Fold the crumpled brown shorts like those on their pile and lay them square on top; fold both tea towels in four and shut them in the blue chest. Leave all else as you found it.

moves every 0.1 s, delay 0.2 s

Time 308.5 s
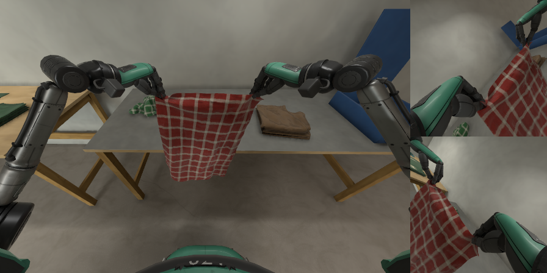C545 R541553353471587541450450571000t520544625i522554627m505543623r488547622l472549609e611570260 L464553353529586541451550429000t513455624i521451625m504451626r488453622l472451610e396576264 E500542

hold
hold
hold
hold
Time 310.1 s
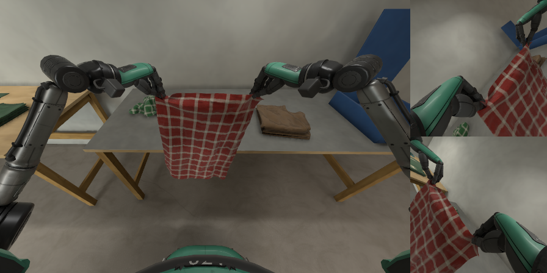C545 R541553353471587541450450571000t520544625i522554627m505543623r488547622l472549609e611570260 L464553353529586541451550429000t513455624i521451625m504451626r488453622l472451610e396576264 E500542

hold
hold
hold
hold
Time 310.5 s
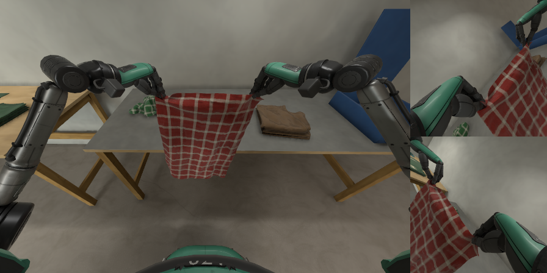C545 R541553353471587541450450571000t520544625i522554627m505543623r488547622l472549609e611570260 L464553353529586541451550429000t513455624i521451625m504451626r488453622l472451610e396576264 E500542

hold
hold
hold
hold
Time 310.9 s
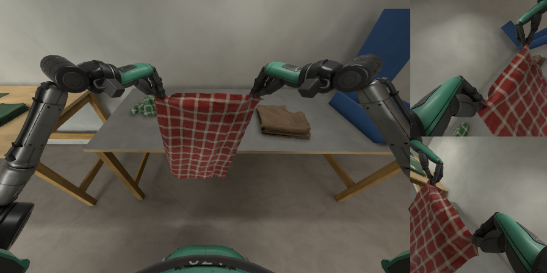C545 R541553353471587541450450571000t520544625i522554627m505543623r488547622l472549609e611570260 L464553353529586541451550429000t513455624i521451625m504451626r488453622l472451610e396576264 E500542

hold
hold
hold
hold
